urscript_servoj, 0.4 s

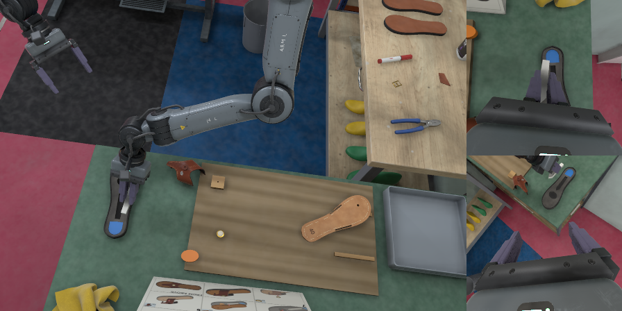R joints 61 37 -83 89 -54 8 -136, 472 -54 257, -7 62 -78, 100 4 -6, 94. L joints 19 28 -53 79 6 -65 -98, 527 259 86, 46 32 -83, 58 -82 1, 17. Torso joints 661. Base. Camera 607 686 1119, -35 -30 -89, -76 64 8
servoj([1.0701, 0.6518, -1.4423, 1.5581, -0.9442, 0.1358, -2.3719]) # right
rq_move(0) # right
servoj([0.3252, 0.4961, -0.9249, 1.3785, 0.0986, -1.1386, -1.7031]) # left
rq_move(210) # left
set_torso([0.661])
set_base([0.000, 0.000, 0.0000])

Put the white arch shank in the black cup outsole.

servoj([0.4350, 0.3004, -0.9840, 1.0515, 0.1781, -1.1160, -1.6296]) # left
rq_move(255) # left
set_base([0.000, 0.000, -0.0001])
